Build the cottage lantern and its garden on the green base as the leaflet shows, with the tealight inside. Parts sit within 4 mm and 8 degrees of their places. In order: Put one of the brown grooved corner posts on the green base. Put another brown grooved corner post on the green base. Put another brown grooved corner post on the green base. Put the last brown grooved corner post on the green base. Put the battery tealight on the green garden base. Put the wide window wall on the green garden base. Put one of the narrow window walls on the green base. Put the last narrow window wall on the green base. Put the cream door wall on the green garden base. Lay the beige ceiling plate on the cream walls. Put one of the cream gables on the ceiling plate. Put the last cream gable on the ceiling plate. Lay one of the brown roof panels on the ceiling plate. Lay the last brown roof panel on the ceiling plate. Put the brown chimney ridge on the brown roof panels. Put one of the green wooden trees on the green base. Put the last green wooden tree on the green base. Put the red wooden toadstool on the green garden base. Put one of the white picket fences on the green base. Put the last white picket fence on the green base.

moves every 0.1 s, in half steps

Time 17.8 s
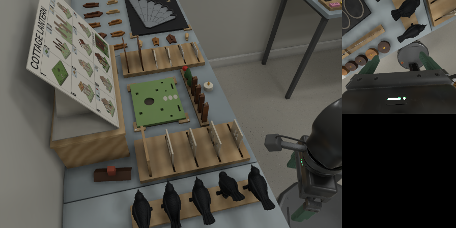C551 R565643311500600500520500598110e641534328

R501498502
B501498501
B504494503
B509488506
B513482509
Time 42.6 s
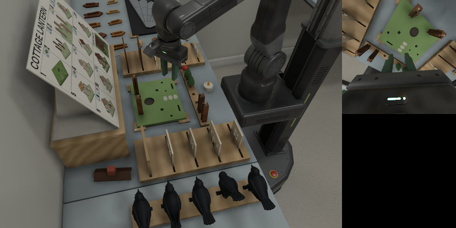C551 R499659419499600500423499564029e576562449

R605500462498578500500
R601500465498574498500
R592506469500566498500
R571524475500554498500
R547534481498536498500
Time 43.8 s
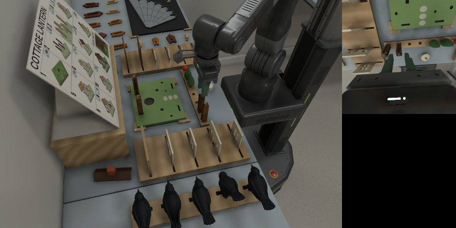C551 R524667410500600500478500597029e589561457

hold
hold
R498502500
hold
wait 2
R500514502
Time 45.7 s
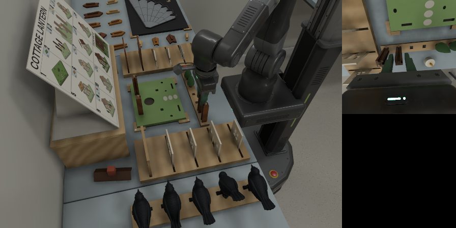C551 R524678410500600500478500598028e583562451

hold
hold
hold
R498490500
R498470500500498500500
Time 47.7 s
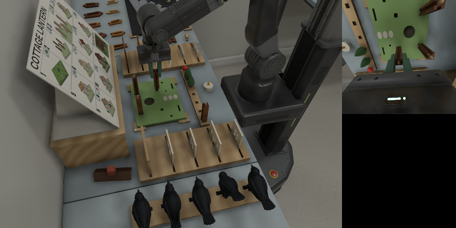C551 R482674437500600500402500478017e560566447

hold
hold
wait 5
R502500500
R502502500
R502506500
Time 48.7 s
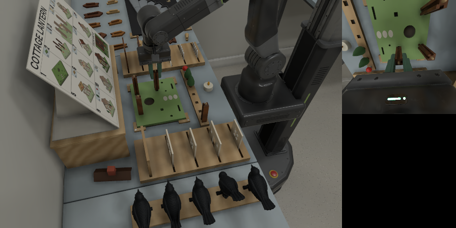C551 R482675437500600500403500477017e560566446

R502508500
R500510500
R500510500
R502510500
R502506502
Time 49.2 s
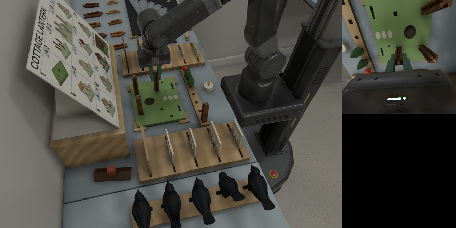C551 R482677437500600500403500477017e558566446

hold
hold
R502502500500500500513
hold
hold
hold
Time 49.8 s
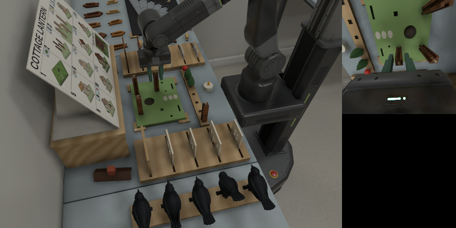C551 R482678437500600500403500478030e558566446

hold
R502484502
R502464502
R504440499500504500500
R507424495500508500500
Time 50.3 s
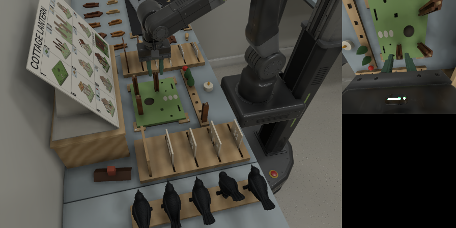C551 R483669437500600500402500480030e562565447

R525430479500524500500
R546448463500544500500
R561470448500560500500
R572488440500572500500
R576498437500576498500
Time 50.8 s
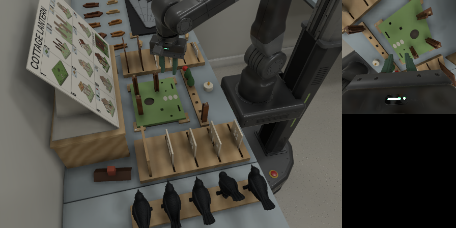C551 R497659424499600501405499530030e576562450

R576500437498576498500
R576502437498578500500
R578502437500578500500
R576500437498576498500
R572500438498574498500
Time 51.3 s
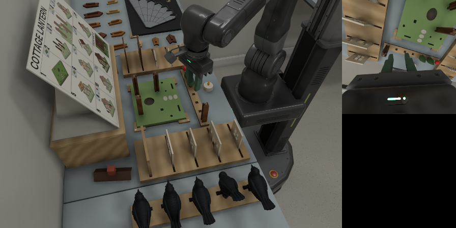C551 R518659407499600500448499585030e586561454

R561512448498562498500
R549528458498548498500
R530536474500530498500
R512536490500514500500
R502524498
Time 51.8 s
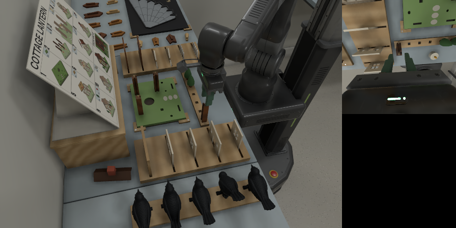C551 R527666399499600501478499597030e586561453

R500510502
hold
hold
R500498500
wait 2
R498500500
hold
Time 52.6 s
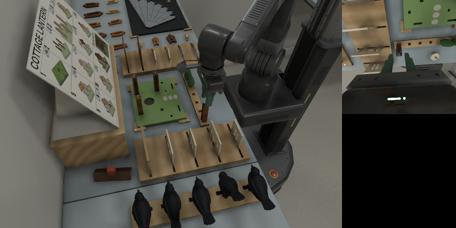C551 R527667399500600500477500597030e586561453

hold
hold
R500512502
R500528502
R500540500
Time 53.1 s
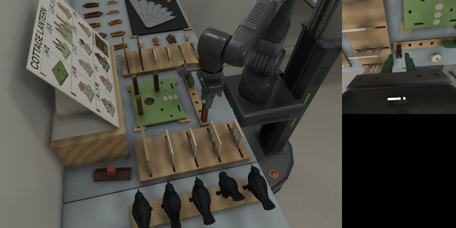C551 R527671399500600500477500597030e585562451

R500544500
R500536500
R500526502
R500514502
hold
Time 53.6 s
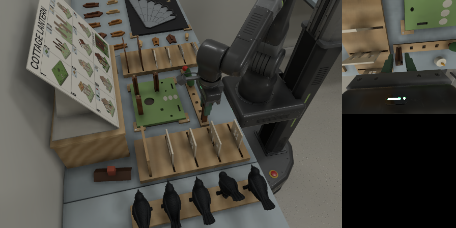C551 R527678399500600500477500597030e581562447

hold
hold
R500500500500500500470
hold
hold
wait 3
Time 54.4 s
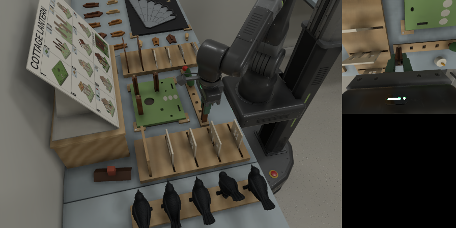C551 R527679399500600500477500597017e581562446

R500488502
R498470502
R483462507
R458468514
R431480523
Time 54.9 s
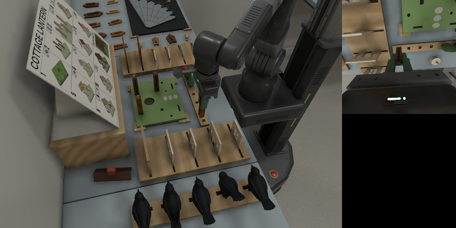C551 R522672400500600500477500597017e582562449

R410492529
R398498533
R396500534
R406500530
R421502525
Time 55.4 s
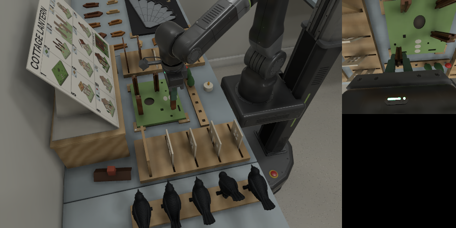C551 R496671409500600500478500597017e568564442

R444508519
R470516512
R487516507
hold
hold
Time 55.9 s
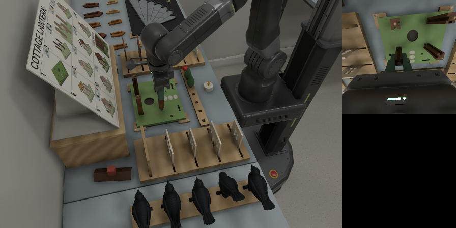C551 R488674411500600500477500597017e562566439

hold
hold
R502500500
R502502500
R502504500
R502508502
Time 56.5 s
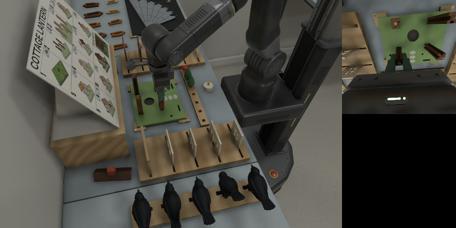C551 R488675411500600500477500597017e561566439

R502510502
R500510502
R500510500
R502510500
hold
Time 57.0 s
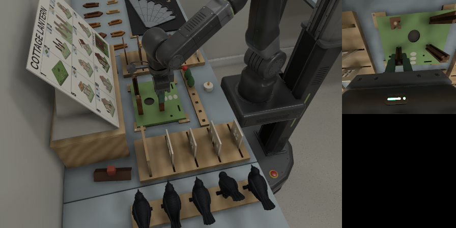C551 R488678411500600500477500597017e560567438

R502500502
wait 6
R500498502500500500537
hold
hold
R502500500
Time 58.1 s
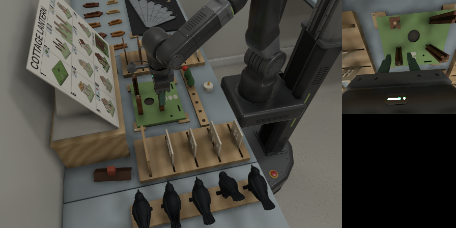C551 R488677411499600500477500597053e560567438

hold
hold
R500486502
R500466502
R505452503500504500500
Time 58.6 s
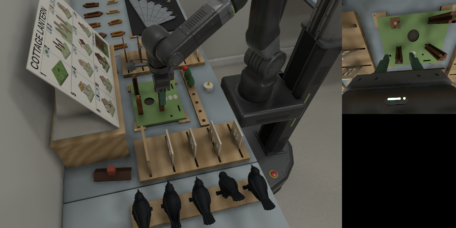C551 R488674411499600500477500597054e562566439

R512446508500512500500
R528456519500528500500
R547478534500548498500
R561496546500564498500
R570500550500574500500
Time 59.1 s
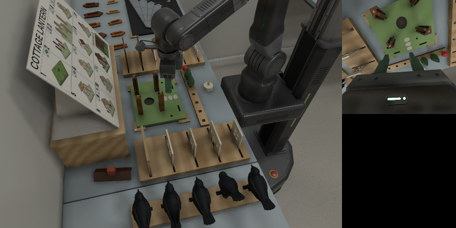C551 R497666418500600500512500599054e573563447

R575498553500580500500
R577498555500580500500
R575500555500580500500
R575500553500580498500
R575508551500578498500
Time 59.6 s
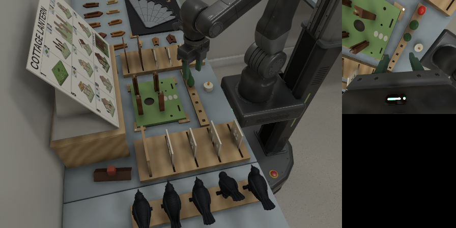C551 R518666432500600499577500564054e594562460

R577526551502574498500
R567546542502560500500
R550560527500538500500
R531560515500518500500
R518548507
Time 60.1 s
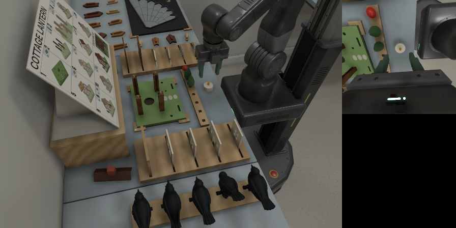C551 R534678442500600500597500523054e603563465

R509530502500502498500
hold
R500502500500500500500
hold
hold
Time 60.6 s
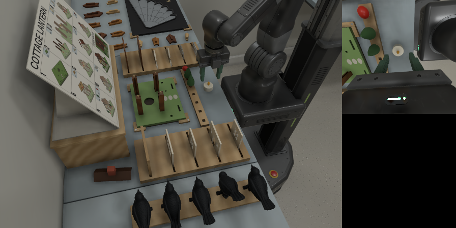C551 R535682442500600500598500522054e600562464

hold
R498524500
R496546501
R496550499
R498542500
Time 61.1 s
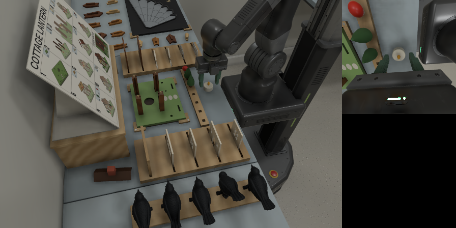C551 R534691442501600500598499522054e592562459

R498524500
hold
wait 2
R500500500500500500460
R500500500500500500460
R500500500500500500460
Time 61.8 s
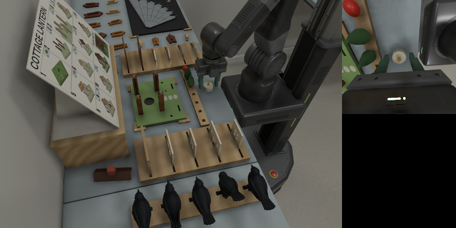C551 R534693442500600500598500522054e589561457

hold
R500500500500500500460
R500500500500500500490
R500496500500500500490
R500478500500500500490
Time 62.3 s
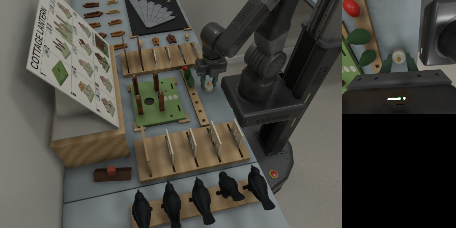C551 R534693442500600500598500522036e589561457

R498458500
R489436498
R476422490
R452428483
R426446473
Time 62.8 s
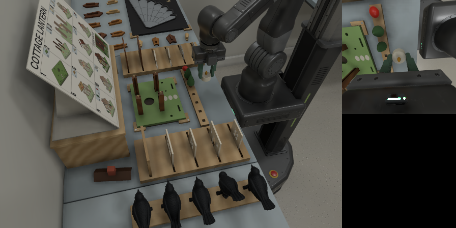C551 R529676440500600499598500522036e599562463

R404470467
R395488463
R391498461
R391500461
R391500461
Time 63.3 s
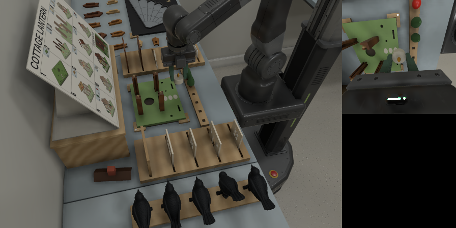C551 R501672430501600500598499522036e575562450

R391502463
R400514466
R417530469
R445550480
R474562491
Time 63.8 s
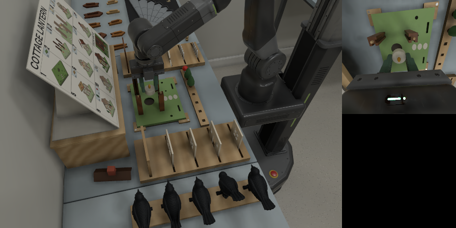C551 R476678422501600500598499522036e552569439

R494554499
R502538502
R502518502
R502506500
hold
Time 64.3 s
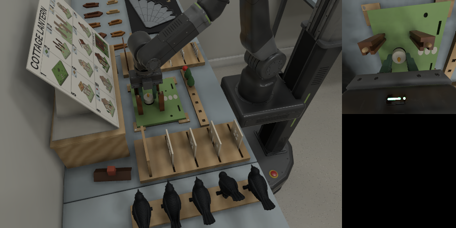C551 R475688422500600500598500522036e546572437

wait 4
R502498502
hold
hold
R502500502
hold
hold
R502502502
R502506502
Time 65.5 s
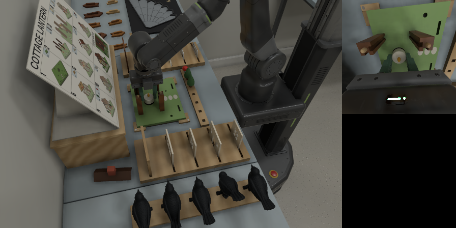C551 R476688422501600500598500522036e546572437

R502508502
R502508500
R502510500
R502510500
R500510502
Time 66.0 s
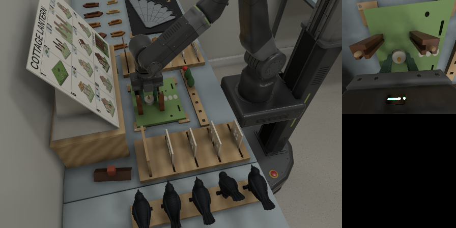C551 R476691422501600500598500522036e545573436

R502506502
R502502502
R502502502500498500500
hold
R502498500500500500500
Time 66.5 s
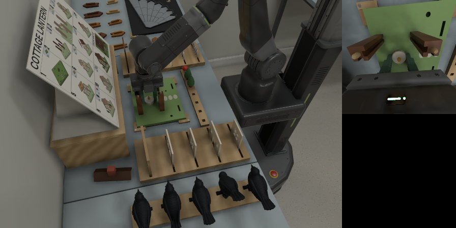C551 R476691422500600500597500523036e545573436

hold
hold
R500500502
hold
R502498502500500500510
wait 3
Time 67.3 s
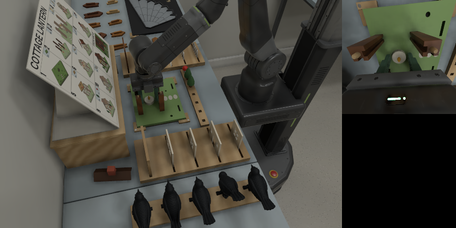C551 R476691422501600500597499523046e545573436

R500490500
R500472500
R502448502
R502426500
R505414493
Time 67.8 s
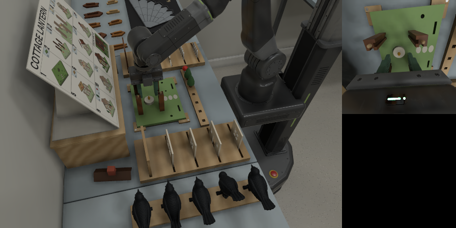C551 R476681422500600500597500523046e550570439

R510412478
R518422454
R529442427
R535464406
R539484395
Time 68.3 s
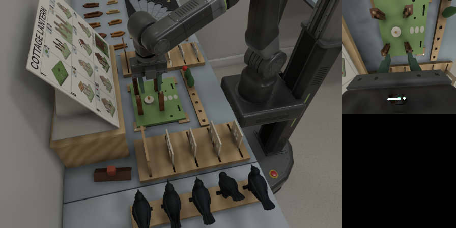C551 R481663406500600500597500523046e560567438

R541496391500500500500
R540500389
R540500389
R541500393
R537506404
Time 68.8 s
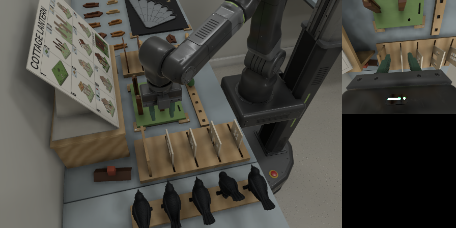C551 R492663376500600501597500523046e561569427

R528522423
R519534450
R510536476
R505528493
R502512502
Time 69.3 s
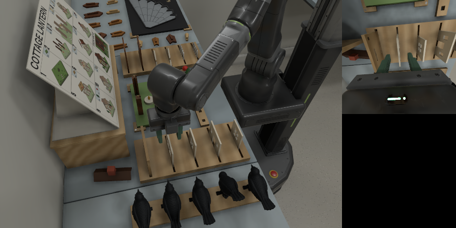C551 R497671363500600501597500523046e559572419

hold
hold
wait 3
R499498504
hold
hold
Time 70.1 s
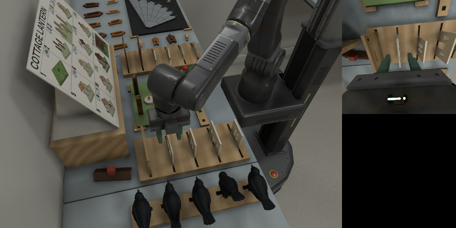C551 R496671364500600500597500523046e559572419

hold
R502516502
R502534502
R500538502
R500530502
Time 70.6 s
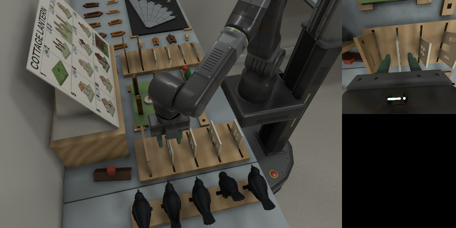C551 R496678364500600500597500523046e558574417

R500516502
hold
hold
hold
R502498502500500502460
R502498502500500502460
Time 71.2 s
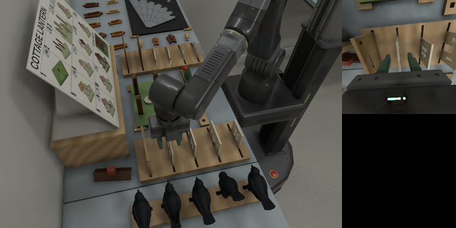C551 R496679364500600500597500523045e557574416

R500498502500500500460
R500498502500500500464
hold
hold
hold
